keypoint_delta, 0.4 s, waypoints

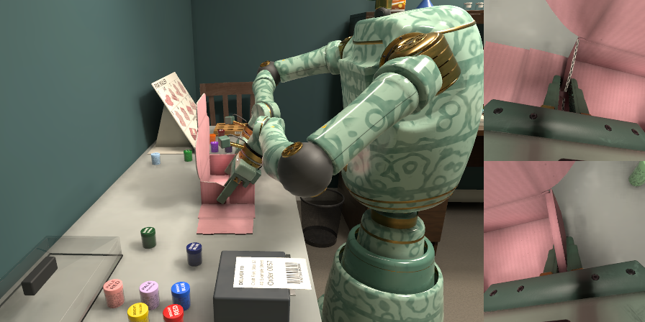R -46 404 1062, -55 84 2, 2 -1 100, 9. L -56 400 851, -57 82 1, 1 0 100, 16. Base. Camera 1207, 0 33 94, 100 1 0

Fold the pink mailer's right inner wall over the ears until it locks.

R499507500499499510499499492 L520440483516510500516510500 B500500500
